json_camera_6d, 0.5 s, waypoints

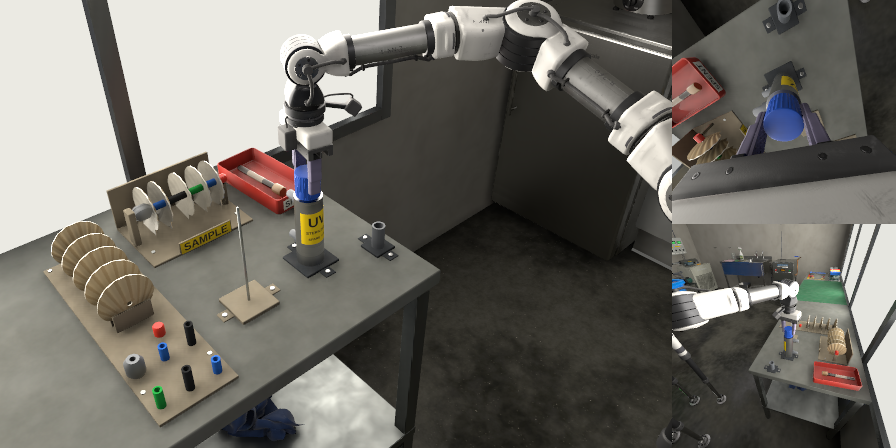R -51 -79 1113, 0 80 60, 48 52 -70, 45. Base. Camera 1572, -1 -80 -60
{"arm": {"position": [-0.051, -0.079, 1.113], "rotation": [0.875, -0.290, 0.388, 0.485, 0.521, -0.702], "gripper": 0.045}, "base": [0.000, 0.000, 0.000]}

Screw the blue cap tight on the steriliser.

{"arm": {"position": [-0.051, -0.078, 1.114], "rotation": [0.812, -0.348, 0.469, 0.584, 0.478, -0.656], "gripper": 0.056}, "base": [0.000, 0.000, 0.000]}
